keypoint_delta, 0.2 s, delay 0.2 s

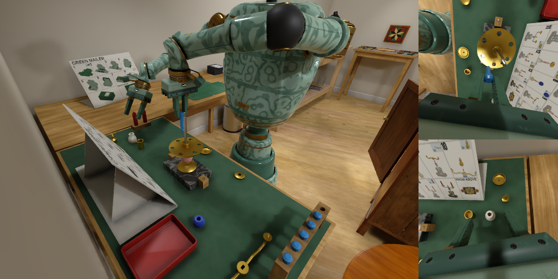R -338 412 832, -32 81 -50, -85 -1 53, 68. L -92 308 645, -3 100 3, -79 0 -62, 20. Base. Camera 546, 1 54 84, 100 -3 0

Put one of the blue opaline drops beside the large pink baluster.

R500500500 L482501497521500503488500481 B500500500
